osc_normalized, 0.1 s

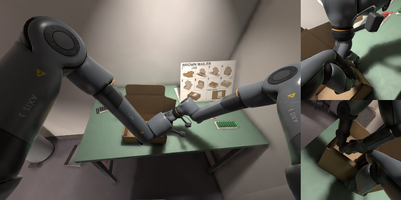R 517 -92 28, 0 0 -100, 10 100 0, 5, tips 16 36 122, 24 57 124, 6 59 123, -14 61 120. L 454 -78 95, -6 1 -100, -97 23 6, 0, tips 16 -39 123, 24 -48 123, 6 -49 124, -13 -52 121. Base. Head -1 45. Camera 129 0 654, 71 -1 -70, -1 -100 0

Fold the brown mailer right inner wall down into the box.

[-0.001, -0.002, -0.009, 0.000, 0.000, 0.000, 1.00, 0.000, 0.000, 0.000, 0.000, 0.000, 0.000, 0.000, 0.000, 0.000, 0.000, 0.000, 0.000, 0.001, -0.002, -0.015, 0.000, 0.000, 0.000, 1.00, 0.000, 0.000, 0.000, 0.000, 0.000, 0.000, 0.000, 0.000, 0.000, 0.000, 0.000, 0.000, 0.000, 0.000, 0.000, 0.000, 0.000]
